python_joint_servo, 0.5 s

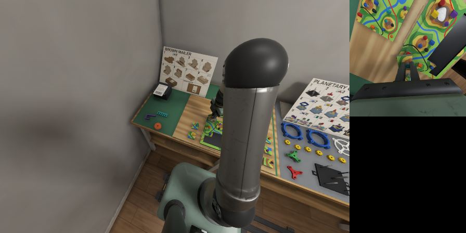R joints -36 30 -29 118 24 37 45, 473 93 102, 0 0 -100, -81 -59 0, 12. Torso joints 526. Base. Camera -2 176 725, 51 20 -84, 37 -93 0
arm.servo_j([-0.636, 0.520, -0.511, 2.066, 0.412, 0.650, 0.789])
arm.gripper.move(0.012)
torso.move(0.526)
base.move(0.000, 0.000, 0.000)

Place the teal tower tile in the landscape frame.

arm.servo_j([-0.717, 0.403, -0.660, 2.400, 0.543, 0.482, 1.157])
arm.gripper.move(0.000)
